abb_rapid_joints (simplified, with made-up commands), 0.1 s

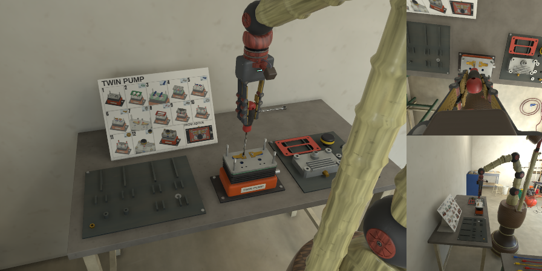R joints -19 -4 25 98 0 61 4, 497 159 1082, 1 0 -100, 25 -97 0, 31. Torso joints 175. Base. Camera -275 417 1582, 80 -12 -59, -15 -99 0
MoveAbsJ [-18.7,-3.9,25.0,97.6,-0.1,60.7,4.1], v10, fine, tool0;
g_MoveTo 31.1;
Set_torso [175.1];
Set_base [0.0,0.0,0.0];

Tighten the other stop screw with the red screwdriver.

MoveAbsJ [-19.3,-4.0,25.1,97.8,-0.5,60.5,28.7], v40, fine, tool0;
g_MoveTo 22.3;
Set_base [0.1,-0.1,0.0];
